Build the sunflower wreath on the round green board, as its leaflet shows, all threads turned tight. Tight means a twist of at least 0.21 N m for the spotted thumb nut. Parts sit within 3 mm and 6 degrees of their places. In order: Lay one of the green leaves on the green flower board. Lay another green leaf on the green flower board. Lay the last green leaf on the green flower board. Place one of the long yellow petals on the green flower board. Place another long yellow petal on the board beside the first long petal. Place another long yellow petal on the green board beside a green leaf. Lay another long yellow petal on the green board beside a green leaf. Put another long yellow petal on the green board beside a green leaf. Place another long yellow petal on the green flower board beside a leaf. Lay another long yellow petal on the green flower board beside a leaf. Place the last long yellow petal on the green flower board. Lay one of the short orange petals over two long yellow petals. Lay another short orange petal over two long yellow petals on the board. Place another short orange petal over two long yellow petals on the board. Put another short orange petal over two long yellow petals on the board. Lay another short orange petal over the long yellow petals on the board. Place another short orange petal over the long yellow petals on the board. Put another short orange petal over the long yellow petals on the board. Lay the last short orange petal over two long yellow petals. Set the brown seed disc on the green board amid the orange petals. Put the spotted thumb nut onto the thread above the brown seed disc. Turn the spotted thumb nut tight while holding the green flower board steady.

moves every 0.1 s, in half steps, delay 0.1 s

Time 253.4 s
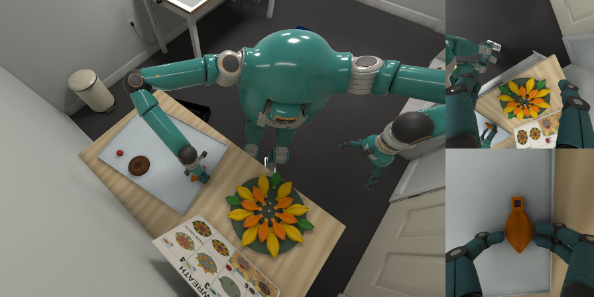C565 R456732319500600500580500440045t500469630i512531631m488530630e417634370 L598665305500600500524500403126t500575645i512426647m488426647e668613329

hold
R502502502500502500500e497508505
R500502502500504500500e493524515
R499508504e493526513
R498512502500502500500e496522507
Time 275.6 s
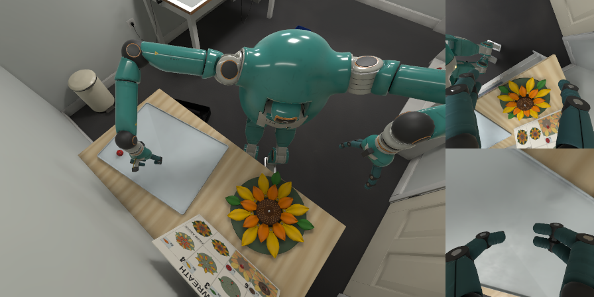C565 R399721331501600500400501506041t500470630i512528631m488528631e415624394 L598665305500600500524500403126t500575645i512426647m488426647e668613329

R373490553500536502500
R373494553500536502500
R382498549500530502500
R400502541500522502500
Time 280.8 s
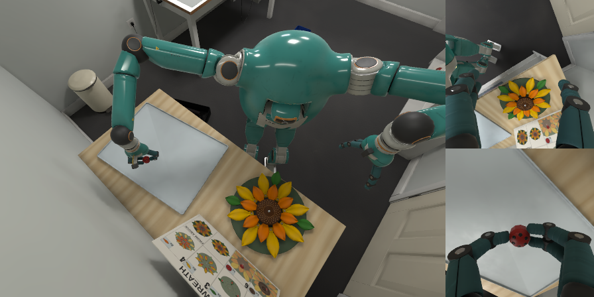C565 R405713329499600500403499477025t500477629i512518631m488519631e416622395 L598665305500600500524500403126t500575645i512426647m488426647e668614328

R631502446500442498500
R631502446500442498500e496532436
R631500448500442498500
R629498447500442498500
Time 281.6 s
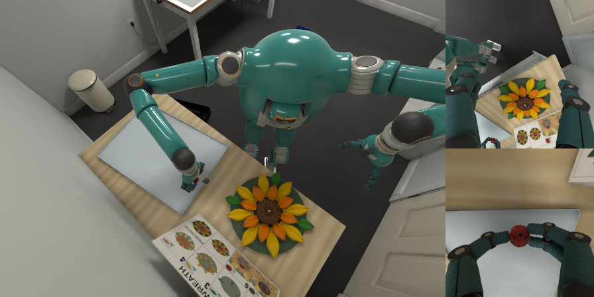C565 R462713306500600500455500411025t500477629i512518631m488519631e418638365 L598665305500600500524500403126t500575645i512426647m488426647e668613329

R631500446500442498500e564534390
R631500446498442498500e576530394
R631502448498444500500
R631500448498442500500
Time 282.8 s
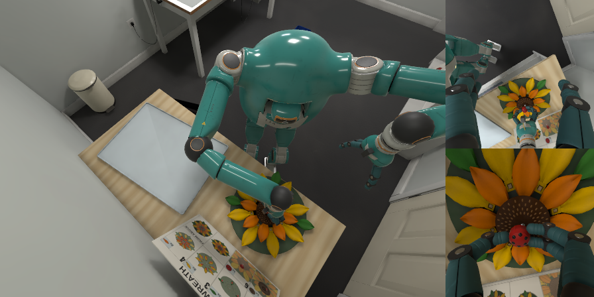C565 R534719277500600500555500416024t500477629i512518631m488519631e470654316 L598665305500600500524500403126t500575645i512426647m488426647e668613329

R500506500
hold
hold
hold
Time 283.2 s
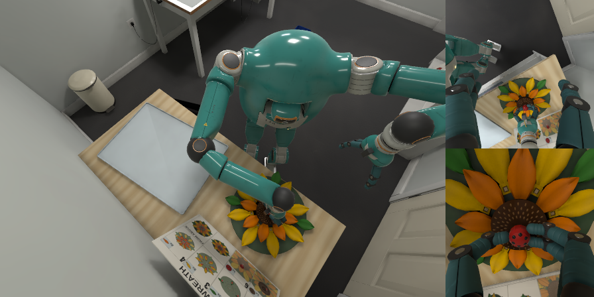C565 R535721277500600500555500416024t500477629i512518631m488519631e471654316 L598665305500600500524500403126t500575645i512426647m488426647e668613329

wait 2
R500502500 L498504500t500496500i500504500m500504500
R498506500 L494510499500498502500t500488500i500512500m500512500
R498508500 L487518495499498506500t500488500i500512500m500512500
R500508500 L483524494496498507500t500490500i500511500m500511500
R500506500 L479532493496496509500t500493500i500511500m500511500
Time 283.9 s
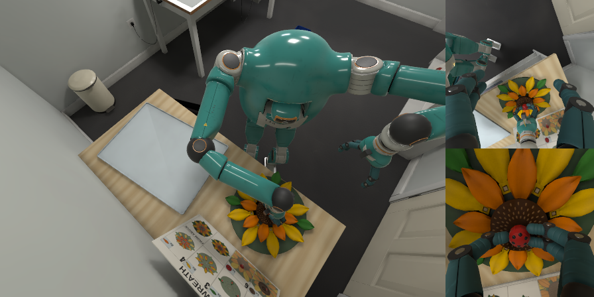C565 R535722277500600500555500416024t500477629i512518631m488519631e471655316 L596667304498600499525500403111t500565646i512437647m488437647e668614328

R500506502 L474538490495494511500t500495500i500511500m500511500
R500506500 L470544489495494513500t500495500i500511500m500511500
R500506500502502500500 L468548489494494515500t500494500i500511500m500511500
R500504500502514500500 L465552490494494515500t500492500i500511500m500511500
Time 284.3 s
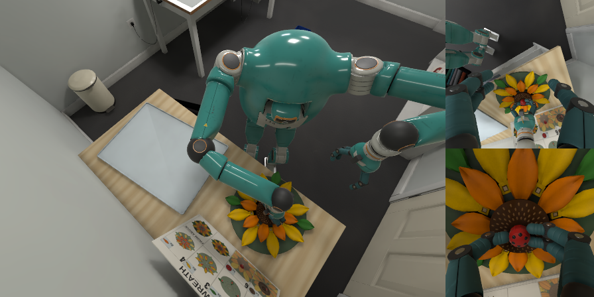C565 R535723277500600500555500416024t500477629i512518631m488519631e471656316 L590675302491599496528499404090t500557646i512450647m488450647e668617326

R500502500500534500500 L466556488494494517500t500491500i500511500m500511500
R500502498500566500500 L464558488494494517500t500491500i500512500m500512500
R498502498500594500500 L464560488494494517500t500491500i500505500m500505500
R498502498500610502500 L466560488492492519500t500491500i500505500m500505500e496524489
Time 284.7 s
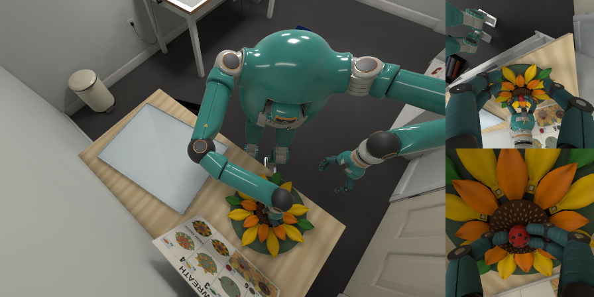C565 R535723277500600500531500405024t500477630i512518630m488519630e471656316 L583687299479597491533499406067t500547646i512463647m488463647e667623323

R498502498500612502500 L468560489492492519500t500492500i500503500m500503500
R498500498500612500500 L468558489494492517500t500499499i500503499m500503499
R498502498500610500500 L472558489494492517500t500491498i500509498m500509498
R498502498500612500500 L474554490494494517500t500495500i500501500m500501500
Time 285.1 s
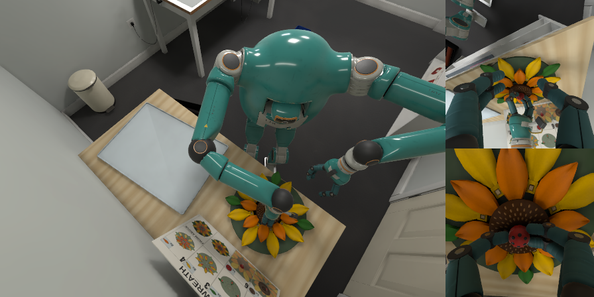C565 R535723277500600500453500412024t500477629i512518630m488519630e471658316 L575700297468594485538499408053t500538646i512468647m488468647e666629320

R498500500500612500500 L477552493494494515500t500495500
R496500499500610500500 L483546492495494513500
R496502499500610502500 L487540495495496513500
R498502500500612502500 L489534495495496511500
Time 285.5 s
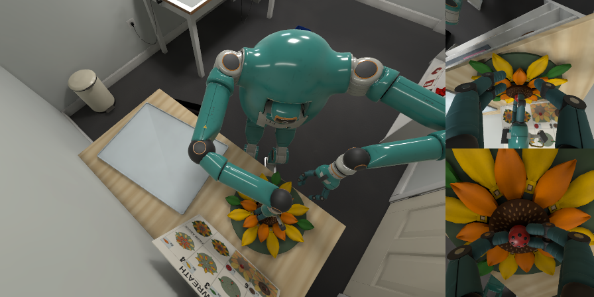C565 R535723277501600500403501474024t500476630i512517630m488518630e471660317 L570711295458589480543500410046t500533645i512469647m488469647e666638318

R498502500500612500500 L491528496496496507500
R498502500500610500500 L494520499497498505500e498514500
R498502500500612500500 L498512500497498503500
R498502502500612502500 L500506500
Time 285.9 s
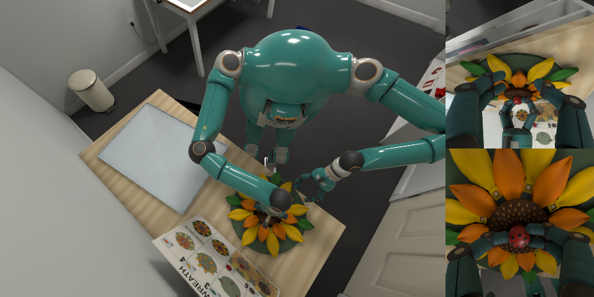C565 R534723277500600500415500552025t500476630i512517630m488519630e471662317 L568717294453585477545500411046t500532645i512469647m488469647e666644318

R498502502500612502500
R498502502500612500500
R498502502500612500500
R498502502500610500500
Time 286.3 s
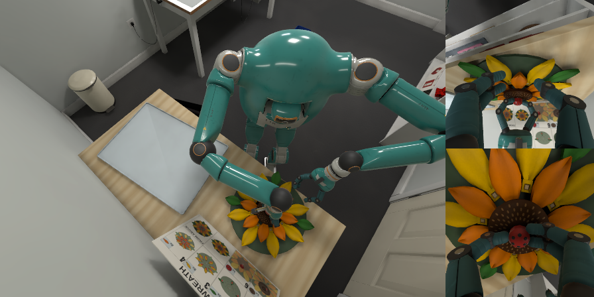C565 R534723277500600500471500596025t500476629i512517630m488519630e471664318 L568717294453585476545500411046t500532645i512469647m488469647e666644318

R500502502500610500500
R500502502500610500500
R500502502500612502500
R500502502500612502500
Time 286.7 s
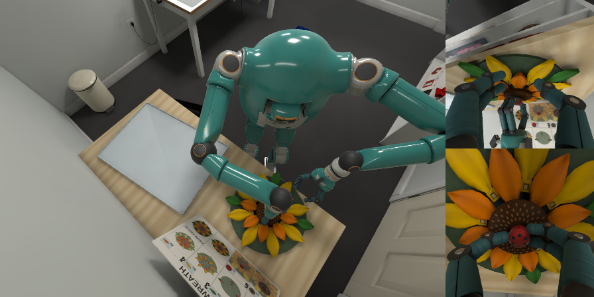C565 R534723277500600500558500581025t500476629i512517630m488519630e471668319 L568717294453585476545500411046t500532645i512469647m488469647e666644318

R500502500500610500500
R500502500500610500500
R500502500500604500500
R500502500500568500500
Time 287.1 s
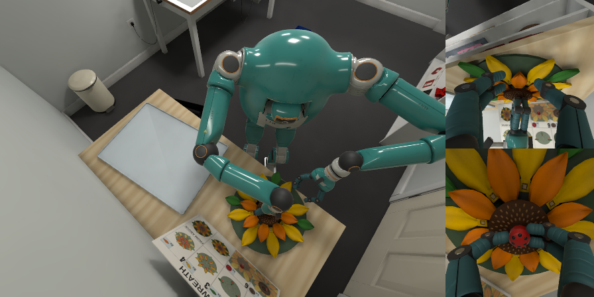C565 R535723277500600500599500514025t500477629i512518630m488519630e473671320 L568717294453585476545500411046t500532645i512469647m488469647e666644318

hold
hold
hold
Rt500502499i500499499m500498499 L498504500t500495500i500505500m500505500
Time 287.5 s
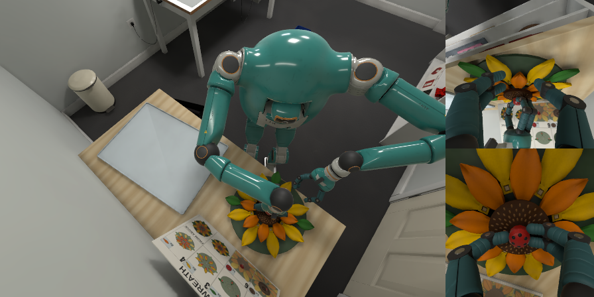C565 R535723277500600500599500484025t500477629i512518630m488519630e473673320 L568717294453585476545500411046t500532645i512469647m488469647e666644318

R500502500500496500500t500501500i500499500m500499500 L498508500
R500502500500492500500t500498500i500502500m500502500 L498510500t500495500i500505500m500505500
R500502500500480500500t500497500i500503500m500503500 L498508500t500495500i500505500m500505500
R500500500500444500500t500495500i500504500m500504500 L498508500t500495500i500505500m500505500
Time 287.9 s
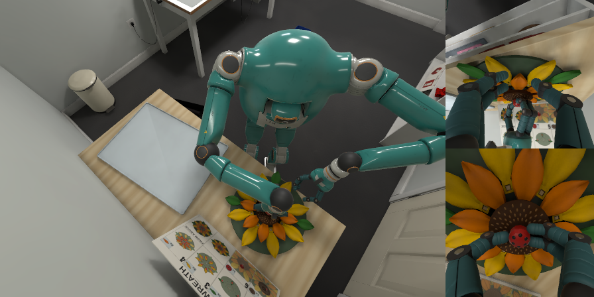C565 R535724277500600500599500488027t500475629i512519630m488520630e473673320 L567719294453585476545500411036t500527645i512474647m488474647e666645318

R498498500500406500500t500497500 L498508498t500495500i500505500m500505500
R498498500500388500500t500499500i500504500m500503500 L498510498t500495500i500505500m500505500
R500498498500386500500t500501500 L498510500t500496500i500505500m500505500
R500498498502386498500t500502500 L498508500t500496500i500505500m500505500
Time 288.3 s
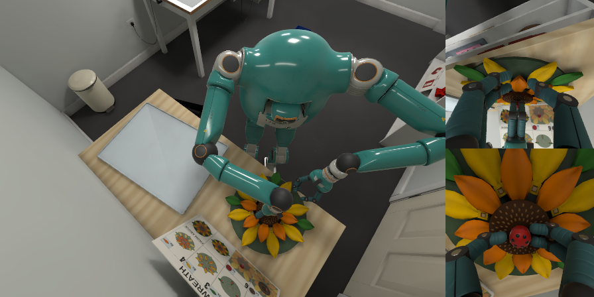C565 R534724277500600500585501553034t500472629i512523631m488524630e472670319 L567721294453585476545500411024t500521645i512480647m488480647e665647317

R498498498500386498500 L498508500t500496500i500505500m500505500
R498500500500384500500 L498508500t500496500i500505500m500505500
R500500500500382500500 L498508500t500496500i500505500m500505500
R500498498500384500500 L498508500t500496500i500505500m500505500
